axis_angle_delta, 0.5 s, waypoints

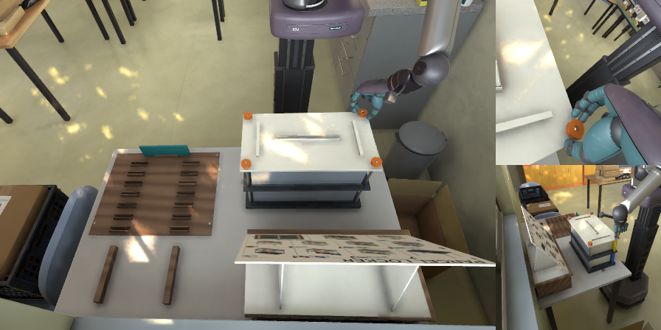R 337 180 253, 0 0 -100, -73 -69 0, 32, tips 15 23 124, 23 70 125, 6 70 125, -10 40 66, -22 39 59. Base. Camera 999 -123 917, -57 -6 -82, -3 100 -6

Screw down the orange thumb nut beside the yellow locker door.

position: -0.1 0.0 0.0; rotation: -0.01 -0.01 -1.00 16.1; gripper: 2.2; thumb: 0.0 0.2 0.0; index: 0.0 -0.8 0.1; middle: 0.0 -0.7 0.0; ring: 0.0 0.0 0.0; little: 0.0 0.0 -0.1
base: 0.0 0.0 0.0
